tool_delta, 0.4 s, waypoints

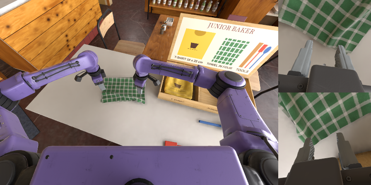R 15 566 352, 0 100 1, 39 -1 92, 45. L -233 564 376, 0 100 0, 39 0 -92, 44. Base. Head 0 60. Camera 639, 0 87 50, 100 0 0

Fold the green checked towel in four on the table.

R477473510501500455500 L483516511500500546500 B500500500 E500499
